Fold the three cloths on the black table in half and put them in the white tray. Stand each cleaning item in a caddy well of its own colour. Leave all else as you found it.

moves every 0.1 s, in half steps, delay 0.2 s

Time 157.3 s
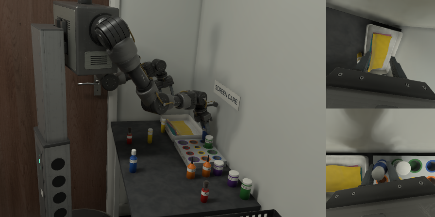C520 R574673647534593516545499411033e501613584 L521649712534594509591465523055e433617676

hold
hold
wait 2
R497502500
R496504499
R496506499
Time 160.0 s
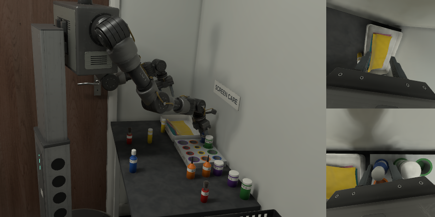C520 R574682647533593517546500411042e501612585 L521649712534594509591465523055e433617676

hold
R498492499
R494482498
R491476495
R488472493
R489470494
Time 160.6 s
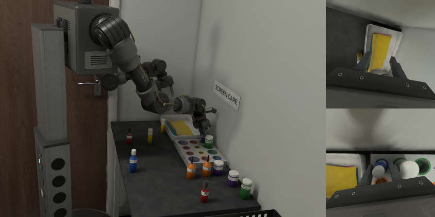C520 R573680647534593517546500411042e500613584 L521649712534594509591465523055e433617676

R489470494
R491468495
R492464497
R494458495
R496454492500500500521
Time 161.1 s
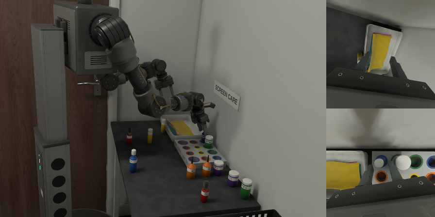C520 R570672645534593517546500411042e497616580 L521649712534594509591465523055e433617676

R501458476500502500500
R509466456500506500500
R516482439500508500500
R520494427500508500500
R523500421498508499500
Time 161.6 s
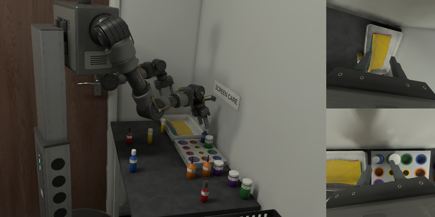C520 R570661640534593517544500410059e496618576 L520649712534594509591465523055e433617676

R524500420498510499500
R525500418500510500500
R523500417501510498500
R523500417500510497500
R523500417498510499500
